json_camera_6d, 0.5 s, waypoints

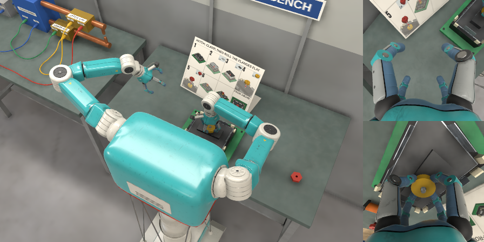R 143 32 1719, 5 57 82, 60 -67 43, 39, tips 0 -26 123, 26 0 123, 0 26 123, -27 0 123. L -126 -195 1728, 55 29 78, 73 29 -62, 94, tips 0 53 124, 54 0 123, 0 -54 123, -54 0 123. Base. Camera 1522, -4 -57 -82
{"right": {"position": [0.143, 0.032, 1.719], "rotation": [-0.798, -0.472, 0.375, 0.601, -0.675, 0.429], "gripper": 0.039, "thumb": [0.000, -0.026, 0.123], "index": [0.026, 0.000, 0.123], "middle": [0.000, 0.026, 0.123], "ring": [-0.027, 0.000, 0.123]}, "left": {"position": [-0.126, -0.195, 1.728], "rotation": [0.410, -0.911, 0.049, 0.727, 0.294, -0.621], "gripper": 0.094, "thumb": [0.000, 0.053, 0.124], "index": [0.054, 0.000, 0.123], "middle": [0.000, -0.054, 0.123], "ring": [-0.054, 0.000, 0.123]}, "base": [0.000, 0.000, 0.000]}

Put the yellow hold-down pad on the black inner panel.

{"right": {"position": [0.143, 0.035, 1.724], "rotation": [-0.798, -0.472, 0.375, 0.600, -0.675, 0.429], "gripper": 0.024, "thumb": [0.000, -0.009, 0.116], "index": [0.002, 0.000, 0.112], "middle": [-0.001, 0.002, 0.112], "ring": [-0.002, 0.000, 0.112]}, "left": {"position": [-0.126, -0.195, 1.728], "rotation": [0.410, -0.911, 0.048, 0.727, 0.294, -0.621], "gripper": 0.094, "thumb": [0.000, 0.053, 0.124], "index": [0.054, 0.000, 0.123], "middle": [0.000, -0.054, 0.123], "ring": [-0.054, 0.000, 0.123]}, "base": [0.000, 0.000, 0.000]}
